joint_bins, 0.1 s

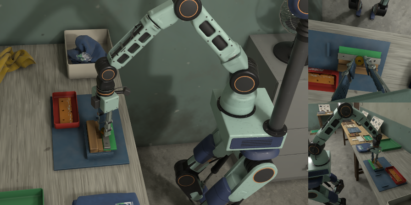R joints 13 37 17 101 -14 43 -16, 534 -3 78, 0 1 -100, -45 89 0, 29. Torso joints 349. Base. Camera 627 1343 1365, -15 -75 -65, -99 13 8

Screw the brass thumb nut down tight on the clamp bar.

120 127 117 128 137 127 164 37 128 128 128 128
